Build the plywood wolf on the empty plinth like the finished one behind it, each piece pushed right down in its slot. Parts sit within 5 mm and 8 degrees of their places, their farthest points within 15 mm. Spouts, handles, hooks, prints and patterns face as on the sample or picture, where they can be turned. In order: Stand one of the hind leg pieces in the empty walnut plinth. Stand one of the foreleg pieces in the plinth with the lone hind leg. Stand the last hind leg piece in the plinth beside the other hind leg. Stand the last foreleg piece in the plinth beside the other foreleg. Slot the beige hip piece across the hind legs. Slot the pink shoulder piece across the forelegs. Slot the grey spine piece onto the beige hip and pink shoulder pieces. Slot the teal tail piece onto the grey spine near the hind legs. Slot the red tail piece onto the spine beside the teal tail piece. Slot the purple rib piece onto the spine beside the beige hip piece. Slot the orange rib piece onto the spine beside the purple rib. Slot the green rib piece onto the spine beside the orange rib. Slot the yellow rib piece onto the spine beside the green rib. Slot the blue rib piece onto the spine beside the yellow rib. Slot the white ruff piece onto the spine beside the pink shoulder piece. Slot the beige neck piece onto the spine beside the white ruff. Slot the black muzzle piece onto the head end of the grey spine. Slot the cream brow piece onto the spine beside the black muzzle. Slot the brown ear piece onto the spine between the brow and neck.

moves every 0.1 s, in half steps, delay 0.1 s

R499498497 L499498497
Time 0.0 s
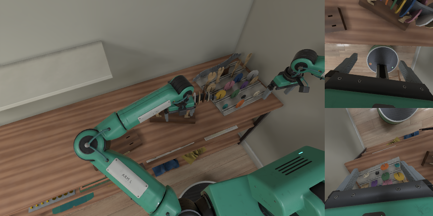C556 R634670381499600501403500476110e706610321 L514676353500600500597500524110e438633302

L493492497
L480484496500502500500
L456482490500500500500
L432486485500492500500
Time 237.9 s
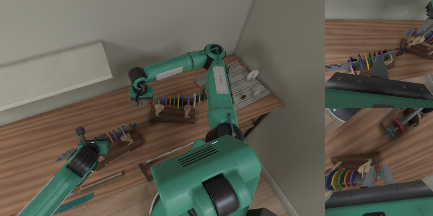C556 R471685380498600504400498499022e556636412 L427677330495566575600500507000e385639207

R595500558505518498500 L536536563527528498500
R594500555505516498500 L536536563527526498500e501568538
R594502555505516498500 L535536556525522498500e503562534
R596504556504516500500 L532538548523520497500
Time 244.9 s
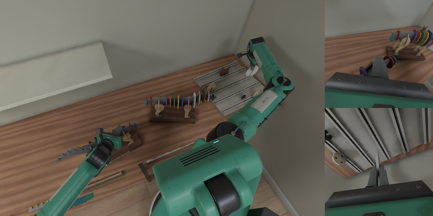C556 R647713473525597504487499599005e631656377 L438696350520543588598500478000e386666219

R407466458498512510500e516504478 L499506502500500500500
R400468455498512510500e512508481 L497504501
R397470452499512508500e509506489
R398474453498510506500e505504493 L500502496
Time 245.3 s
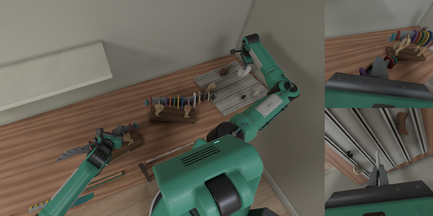C556 R628705465517598502496499600005e635658372 L438696351520542589598500478000e387667219

R398474453498510506500e501504498
R398474453499510506500e499490502
R398474453499510506500e502470501
R399476451499510506500e496470509
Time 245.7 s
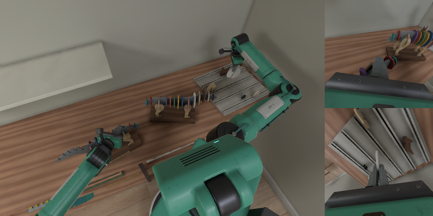C556 R607699455514599500504499600005e636658370 L438696351520542589598500478000e387667219

R397478452498510504500
R398478454498510504500 L502502496
R398478453500510504500e486480522
R399478451500510504500e480480526
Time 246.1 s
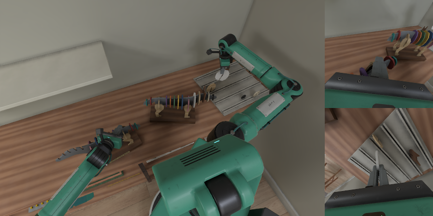C556 R585695446511599499511499599005e635653373 L438696351520542589598500478000e387667219

R401478451498508504500e473494534
R400476453498508504500e469502537
R402478454500510504500
R403478452501510503500
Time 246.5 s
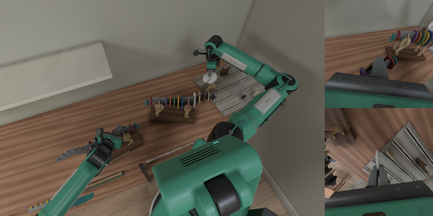C556 R563690436509600499518500598005e630651379 L438696351520542589598500478000e387667219

R401476451499510502500
R403476452499508502500
R404474450499508502500
R405474449499510502500
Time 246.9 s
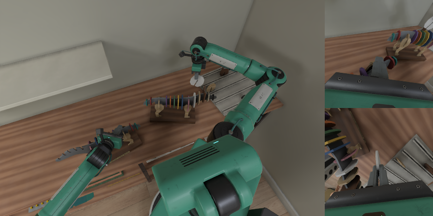C556 R542685426507600499525500597005e620650388 L438696351520542589598500478000e387667219

R406474449500510500500
R407474447500510500500
R407472447500510500500
R408472446500510500500e415484542
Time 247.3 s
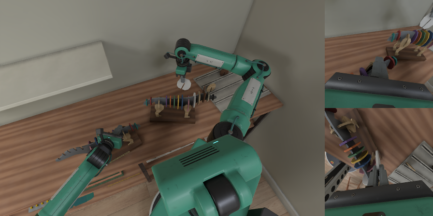C556 R521680415507600498532500595005e606648399 L438696351520542589598500478000e387668219

R410472446500510500500e410478538
R411468445500510500500e407476534
R411468445500510500500
R411468443498510499500
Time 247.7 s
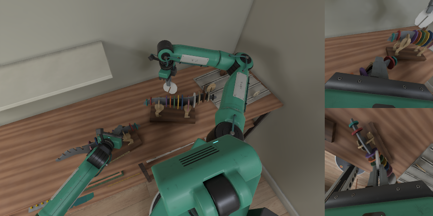C556 R501674404507600497539500592005e586644407 L438696351520542589598500478000e387668219

R412468441499510497500
R413466439499510497500e393462511
R416464436497510497500e399450503
R419462435497510497500e403438493
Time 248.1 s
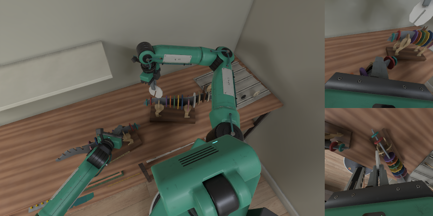C556 R481667392509600496546500589005e564638412 L438696351520542589598500478000e387668219

R422464434498510495500e406436486
R422462434496512494500e404444481
R422462432495512496500e407442473
R420462431495512496500e408440465
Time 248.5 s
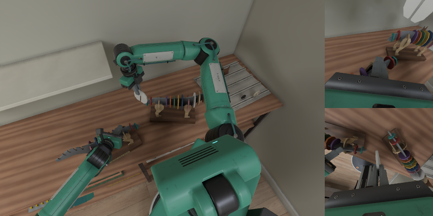C556 R463659378513599492553500585005e543625409 L438696351520542589598500478000e387668219

R422464434498512495500e408452461
R420466433497512497500
R420470433495514496500
R418472432495514496500
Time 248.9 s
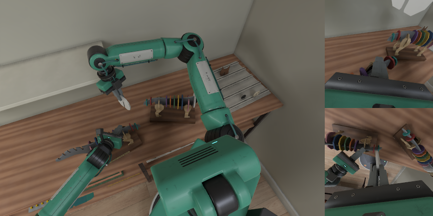C556 R446652363516598488561500579005e523614401 L438696351520542589598500478000e387668219

R416474432495514496500
R415478434495516496500
R415482434495518496500
R413486435495518496500
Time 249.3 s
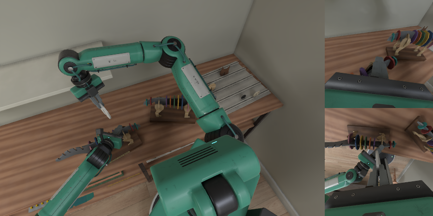C556 R427646349518597482569500572005e504611389 L438696351520542589598500478000e387668219

R414494437495518496500e417498425
R414508437494520498500
R417524439496518498500
R428552450496516498500
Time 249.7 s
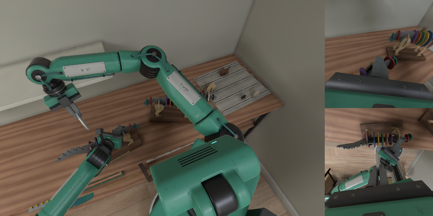C556 R408645335519595476579500562005e486610374 L438696351520542589598500478000e387668219

R445574461496514498500
R466588477
R483590488499504502500
R497570497
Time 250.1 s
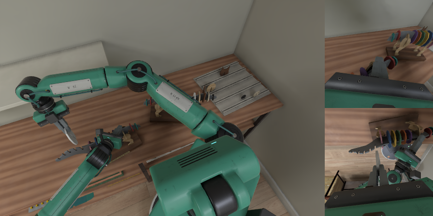C556 R394660326519594472584500554005e475619365 L438696351520542589598500478000e387668219

R503546499
R504520500
hold
hold
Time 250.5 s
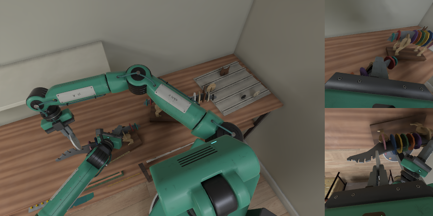C556 R394672325518594471585500553005e474624367 L438696351520542589598500478000e387668219

R502498501
R503500499
R503502493498502499500
R503502488
R502504490500502500500
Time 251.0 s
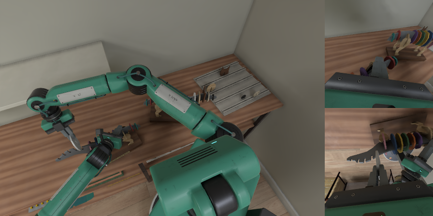C556 R394672324518594470585501552005e474625367 L438696351520542589598500478000e387668219

R504506495
R504510500
R504516502
R502524501
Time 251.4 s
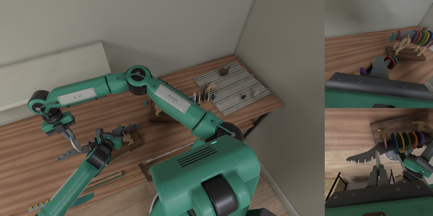C556 R394674323517594471586500552005e474625367 L438696351520542589598500478000e387668219

R503532499
R503542499
R503548499
R503550499
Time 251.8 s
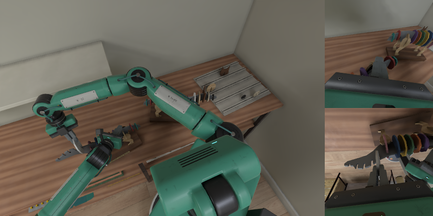C556 R394681323517594470586501552005e474628368 L438696351520542589598500478000e387668219

R503548499
R504548500
R505546498
R505546498
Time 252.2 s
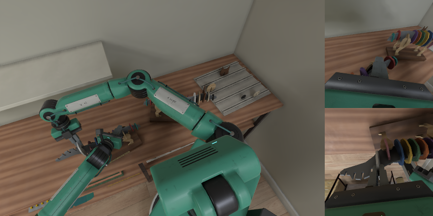C556 R394690324517594470586501552005e473633369 L438696351520542589598500478000e387668219

R505542498
R505528498
hold
hold
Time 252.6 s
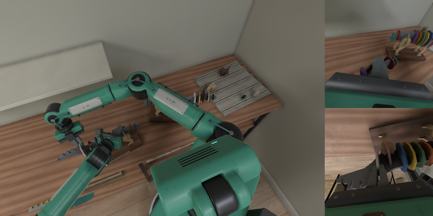C556 R394695324517594470586501551005e473636369 L438696351520542589598500478000e387668219

R503506499
R501502498500500500510
R501500498500500500507
hold
hold
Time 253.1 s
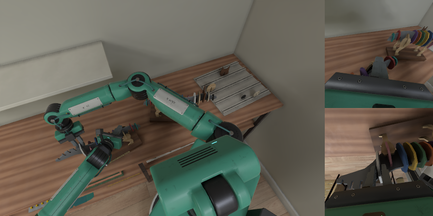C556 R393696324517594470586501551012e473637369 L438696351520542589598500478000e387668219

R503494499
R502478501
R502458501
R503444499
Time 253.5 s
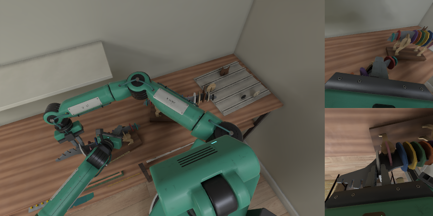C556 R393694324517594470586501552012e473636369 L438696351520542589598500478000e387668219

R506440501
R518446510502494501500
R532454522502488501510
R553456538503478503500e533468534
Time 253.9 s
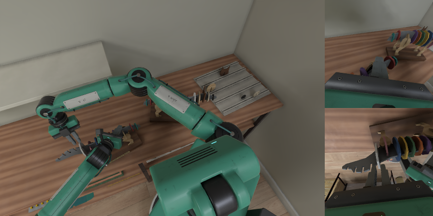C556 R395682324517594471585501553012e475630369 L438696351520542589598500478000e387668219

R572452550507470505500
R582450557508466506500
R585454560507466505500
R589462562505470504500
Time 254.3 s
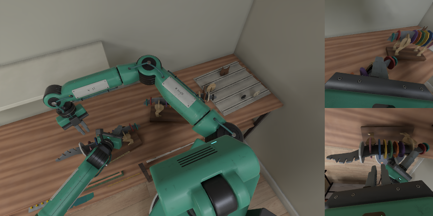C556 R408672334519596479572501569020e486621379 L438696351520542589598500478000e387668219

R592470561505472504500
R594480560503476503500
R597488559501480503500
R599494559502484501500
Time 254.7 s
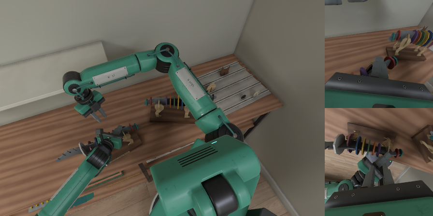C556 R428666348518597486556501583022e503618392 L438696351520542589598500478000e387668219

R598500557502486501500e590506545
R598506557502488501500e595512543
R598510555500488500500e595520538
R595512553500488500500e595522532
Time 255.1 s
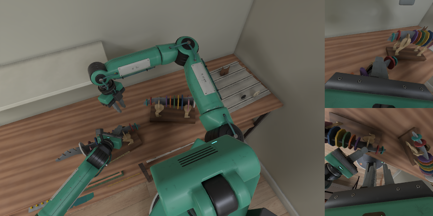C556 R449666361518598490547500588022e524619403 L438696351520542589598500478000e387668219

R594516555501486503500e599526527
R594518555501484503500e600528521
R594520555503484503500
R594522555503482503500
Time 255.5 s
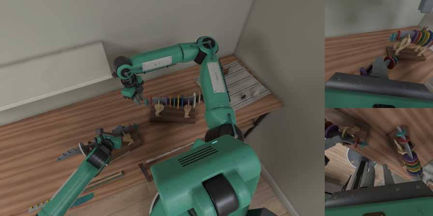C556 R469670373517598492537501593022e547625409 L438696351520542589598500478000e387668219

R591524556502480505500
R589524555502480505500
R589526555502478505500
R588528555502478505500
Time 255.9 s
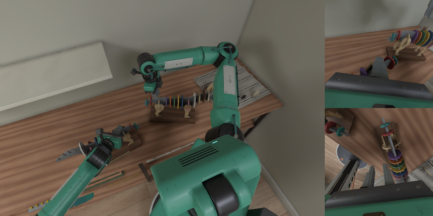C556 R490675386514599496524500597022e572634410 L438696351520542589598500478000e387668219

R588530555502478505500
R588530553499478506500
R586530554499480506500
R585532556502480505500
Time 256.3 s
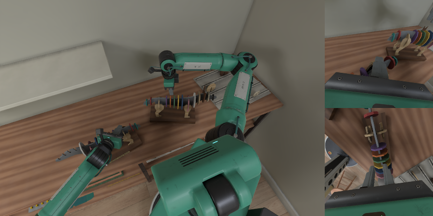C556 R509682399509600499507501600022e596644404 L438696351520542589598500478000e387668219

R585534556502480505500
R585534556500482504500
R585534556501484503500e563536449
R584536558501484503500
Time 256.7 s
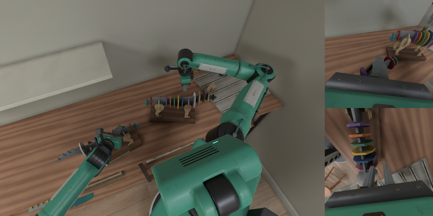C556 R528690412505600500492500600022e615652393 L438696351520542589598500478000e387667219

R582538557500482504500
R584538558499484502500
R582538557501486503500
R582538559501486503500e530518465
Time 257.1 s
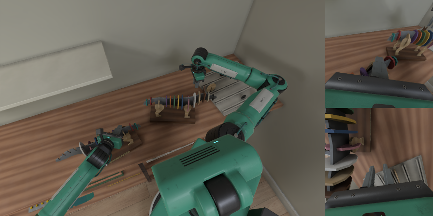C556 R546699425503600500480500598022e626658382 L438696351520542589598500478000e387667219

R583538559501486503500e523518471
R583540559502486501500e518506477
R581540556500486500500e514504482
R579540555499486502500e506504492
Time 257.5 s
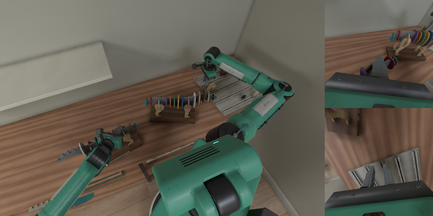C556 R565708438501600500470500595022e632661375 L438696351520542589598500478000e387668219

R575540554501488503500e505500493
R562536544502490501500e500500500
R544528530
R522524516502496501500
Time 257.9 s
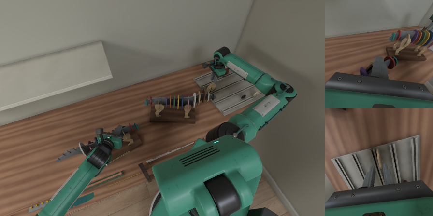C556 R580717450499600500462500592022e634662373 L438696351520542589598500478000e387667219

R507522503
hold
R499502497
R499498497
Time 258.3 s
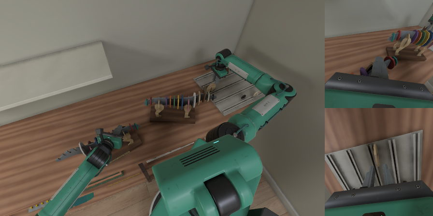C556 R583722452499600500460499592022e634661373 L438696351520542589598500478000e387667219

hold
R502498496
R499506491499500497500
R498514488
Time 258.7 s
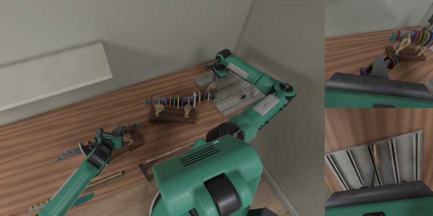C556 R583722452499600500460499592022e634661373 L438696351520542589598500478000e387667219

R499524493
R500532496e497506503
R501530498
R502522496
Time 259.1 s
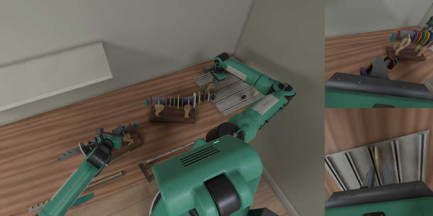C556 R583728451500600500460500592022e633662373 L438696351520542589598500478000e387667219

R502512496
hold
hold
R499496497500500500478
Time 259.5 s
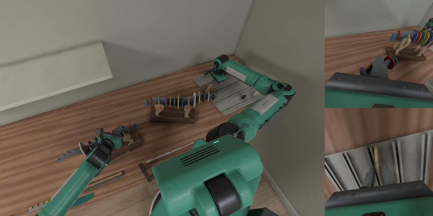C556 R583731451500600500460500592022e633662373 L438696351520542589598500478000e387667219

hold
hold
hold
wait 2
R497478497
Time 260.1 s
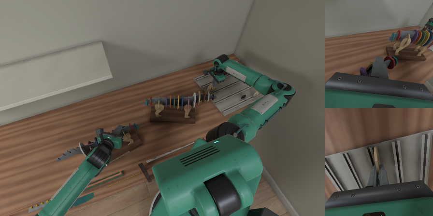C556 R583731451500600500460500592005e633662373 L438696351520542589598500478000e387667219

R489458495
R466444488500496500500
R441440479500492500500e490498513
R420440473500490500500e481498524
